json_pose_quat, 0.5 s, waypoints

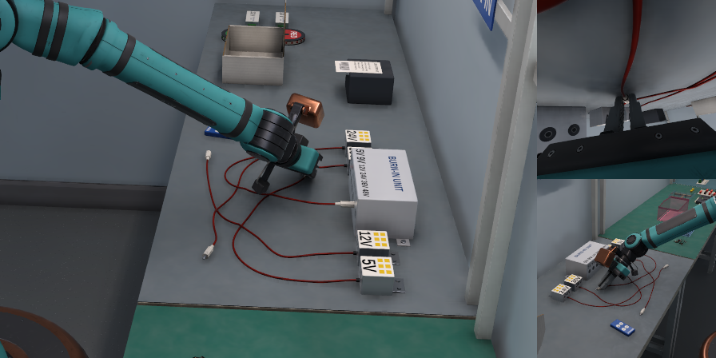R 548 541 816, 10 74 -66, -99 13 0, 11. Camera 1135 -1001 1684, -35 81 -48, 91 42 3
{"arm": {"position": [0.548, 0.541, 0.816], "rotation": [0.309, -0.601, 0.686, 0.271], "gripper": 0.011}}

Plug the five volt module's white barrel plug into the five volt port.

{"arm": {"position": [0.556, 0.534, 0.867], "rotation": [0.327, -0.517, 0.760, 0.220], "gripper": 0.000}}
